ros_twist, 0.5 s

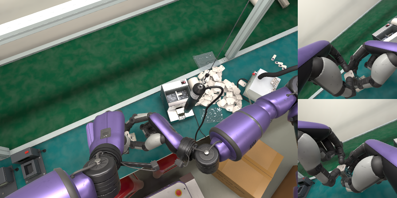R 634 33 171, 23 85 -48, 96 -27 0, 23, tips 21 58 217, 41 106 219, 10 108 219, -17 75 98, -39 73 89. L 641 42 205, 1 -9 -100, -98 21 -3, 10, tips 29 -53 195, 31 -102 198, 11 -79 110, -18 -75 98, -39 -73 89. Camera 446 19 1056, 32 -15 -94, -43 -90 0

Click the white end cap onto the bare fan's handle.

right_twist: {linear: {x: 0.000, y: 0.000, z: 0.000}, angular: {x: 0.00, y: 0.00, z: 0.00}}
right_gripper: {position: 0.008}
right_thumb: {thumb_x: 0.000, thumb_y: 0.000, thumb_z: 0.000}
right_index: {index_x: 0.000, index_y: 0.000, index_z: 0.000}
right_middle: {middle_x: 0.000, middle_y: 0.000, middle_z: 0.000}
right_ring: {ring_x: 0.000, ring_y: 0.000, ring_z: 0.000}
right_little: {little_x: 0.000, little_y: 0.000, little_z: 0.000}
left_twist: {linear: {x: -0.001, y: 0.001, z: 0.016}, angular: {x: 0.00, y: 0.00, z: 0.00}}
left_gripper: {position: 0.000}
left_thumb: {thumb_x: 0.000, thumb_y: 0.000, thumb_z: 0.000}
left_index: {index_x: 0.000, index_y: 0.000, index_z: 0.000}
left_middle: {middle_x: 0.000, middle_y: 0.003, middle_z: 0.012}
left_ring: {ring_x: 0.001, ring_y: 0.005, ring_z: 0.010}
left_little: {little_x: 0.001, little_y: 0.003, little_z: 0.007}
